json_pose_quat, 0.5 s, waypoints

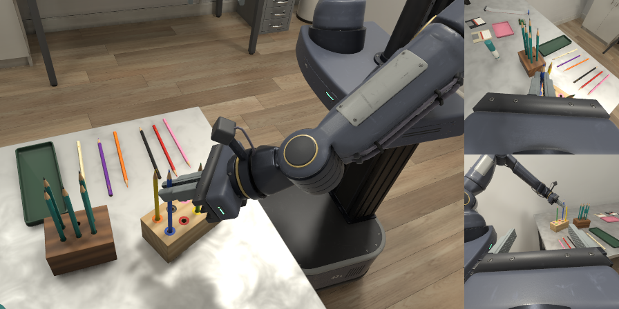R 437 -126 256, 8 99 -7, 100 -8 2, 110. L 640 339 171, 72 -42 -56, -50 -86 0, 6. Camera 711 698 628, -29 -64 -71, -94 31 11
{"right": {"position": [0.437, -0.126, 0.256], "rotation": [0.457, -0.533, -0.501, -0.506], "gripper": 0.110}, "left": {"position": [0.640, 0.339, 0.171], "rotation": [0.124, 0.853, -0.230, 0.453], "gripper": 0.006}}

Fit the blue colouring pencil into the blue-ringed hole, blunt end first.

{"right": {"position": [0.436, -0.126, 0.256]}, "left": {"position": [0.641, 0.338, 0.159], "rotation": [0.124, 0.852, -0.230, 0.453], "gripper": 0.000}}
